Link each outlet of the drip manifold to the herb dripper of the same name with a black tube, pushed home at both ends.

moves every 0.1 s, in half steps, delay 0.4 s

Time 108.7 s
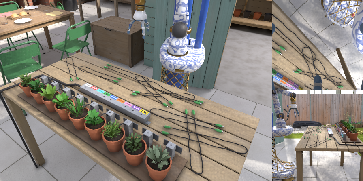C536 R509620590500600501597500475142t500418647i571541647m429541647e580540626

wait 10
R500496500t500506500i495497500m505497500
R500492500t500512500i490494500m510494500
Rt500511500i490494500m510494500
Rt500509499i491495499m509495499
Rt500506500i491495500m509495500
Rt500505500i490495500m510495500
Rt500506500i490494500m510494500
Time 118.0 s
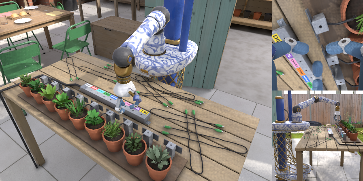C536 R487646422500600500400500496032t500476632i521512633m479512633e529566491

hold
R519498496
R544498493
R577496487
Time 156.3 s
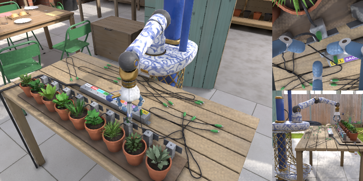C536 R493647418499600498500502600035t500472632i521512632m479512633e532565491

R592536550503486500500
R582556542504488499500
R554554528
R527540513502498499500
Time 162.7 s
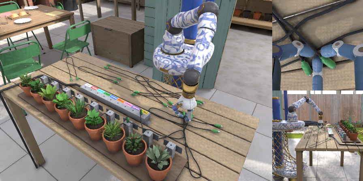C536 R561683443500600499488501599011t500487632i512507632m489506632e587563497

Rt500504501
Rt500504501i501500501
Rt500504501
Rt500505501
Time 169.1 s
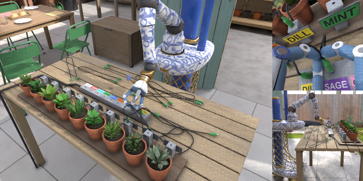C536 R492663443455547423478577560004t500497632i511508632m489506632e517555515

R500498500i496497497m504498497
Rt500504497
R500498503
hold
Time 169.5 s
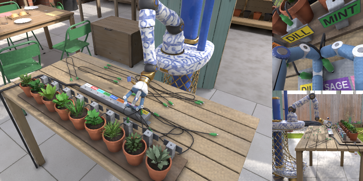C536 R492664443455546423478577560004t500497633i511507632m489506632e517556514

hold
hold
R501502502t500503498i497498498m503498498
hold
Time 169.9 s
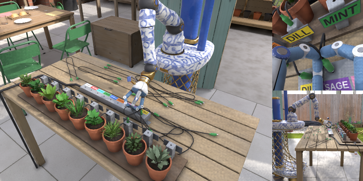C536 R492664443455546423478577560004t500496633i511507632m489506632e517556515

R501502502
Rt500504497i496497497m504498497
Rt500505497m505497497
Ri495497497
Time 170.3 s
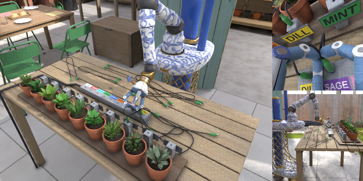C536 R492664443455546423478577560004t500496633i511507632m489506632e517556515

R500502500503500498500i494496496m506497496
R500502503514500492500i495497497m505497496
R502502506525500487500t500504497i496497497m504498497
R505500506530500483500t500504498i497498498
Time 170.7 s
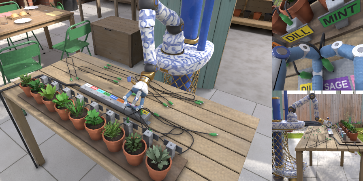C536 R493664443455547423478577560004t500496633i511507632m489506632e517556515

R505498506532500482500
R505500506530500481500m503499498
R505500506530500481500t500503498
R503500508533500481500
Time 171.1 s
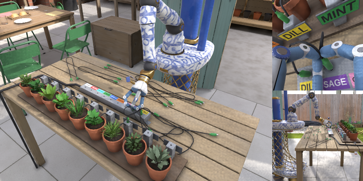C536 R493665444459559430483570569004t500496633i511507632m489506632e520550517

R505502506533502481500i498499499
R506502505532502482500
R505502504532500482500
R502504503532500482500
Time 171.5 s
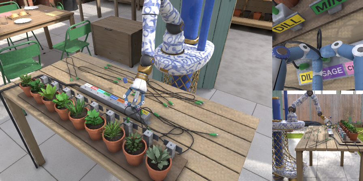C536 R494665446467576444491557582004t500496633i511507632m489506632e525545519

R502504503532500482500
R501506502532500482500
R498506501532500482500
R497508500532502482500
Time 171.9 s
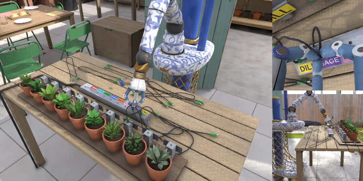C536 R495665448481592466498534594004t500496633i511507632m489506632e540545510

R499508498530502483500
R500508500517500490500
hold
hold
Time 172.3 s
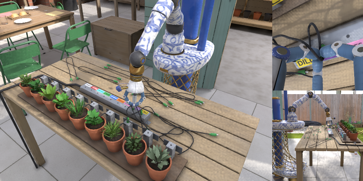C536 R496666449492599486501514599004t500496633i511507632m489506632e541551505

hold
hold
hold
hold
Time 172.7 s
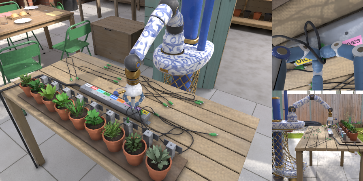C536 R496667449500600499502501600003t500496632i511507631m489506632e540557501

hold
R498506497
R498510494
R497510492
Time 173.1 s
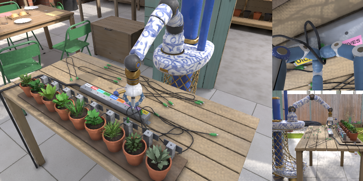C536 R496667449500600499502501600003t500496632i511507631m489506632e540557501

R495504494500500500500
R498500497
hold
hold
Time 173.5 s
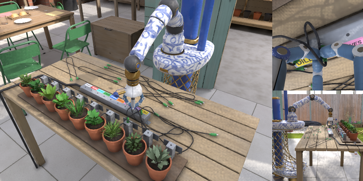C536 R495668448500600500502500600003t500496633i511507631m489506632e539559500

Rt500501499i499499500m501499499
R498498501t500492500i504502501m497502500
Rt500483501i508504501m492505500
Rt500481501i509506501m490506501
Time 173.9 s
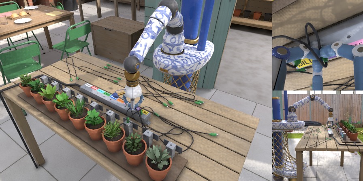C536 R495668447500600500502500600003t500496633i511507631m489506632e539559500

Rt500484500i508505501
R500498500t500493499i504503500
R500496500t500498499
R500494500t500501500
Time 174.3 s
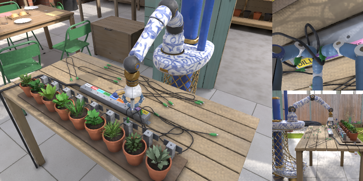C536 R495668448500600500502500600022t500482633i517510632m483510632e539559500

hold
hold
hold
hold
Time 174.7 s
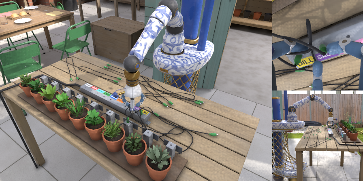C536 R495667448500600500502500600033t500475632i521512633m479512633e539559500

hold
hold
R500500500500488500500t500502500i498499500m503498500
R500500500500478500500t500505500i496497500m505497500e489498505
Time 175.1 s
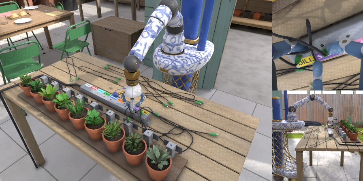C536 R495667448500600500502500600033t500476633i521512632m479512633e539559500

R500498500500478500500
R500498500500484500500t500504500i496497500m505497499
Rt500504500i496498500m505497499
Ri496498500m505497500
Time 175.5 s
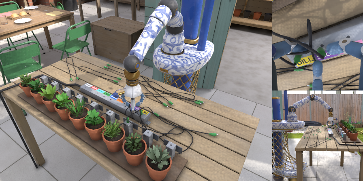C536 R495667447500600500496500600031t500477633i520512632m480511633e539559500

Rt500504500i496498500m504498500
Rt500504500i496498500m504498500
Rt500504500i499500500m501500500
Rt500505500
